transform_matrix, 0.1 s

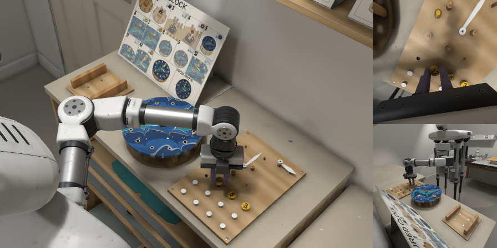R 706 -82 29, 0 0 -100, 53 -85 0, 22. Base. Camera 23 -420 1020, 58 39 -72, 57 -82 2
matrix: 0.846 0.533 -0.003 0.706 0.533 -0.846 -0.002 -0.082 -0.004 0.000 -1.000 0.029; gripper: 0.022
base: 0.000 0.000 0.000

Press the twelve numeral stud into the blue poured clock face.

matrix: 0.827 0.562 -0.003 0.728 0.562 -0.827 -0.002 -0.050 -0.004 0.000 -1.000 0.052; gripper: 0.011
